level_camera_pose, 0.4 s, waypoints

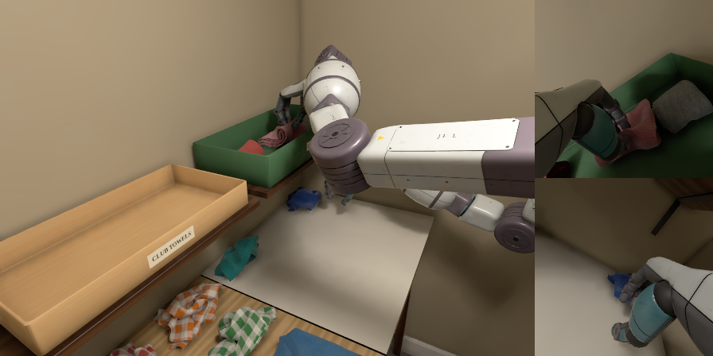R 246 639 1199, -16 98 12, -78 -20 60, 40, tips 22 28 153, 30 88 154, 5 89 154. L 68 317 1148, -15 98 9, 83 17 -54, 5, tips 20 -47 151, 30 -72 154, 6 -73 153. Base. Camera 1518, -2 41 91, 100 5 0
R561660550484598512422480560040t500500500i500500500m500500500 L517579537485598509583517446005t500500500i500500500m500500500 B500500500

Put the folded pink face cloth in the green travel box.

R561660550483598512422480560040 L522584534492600505584510446000t502493498i500504499m500502499
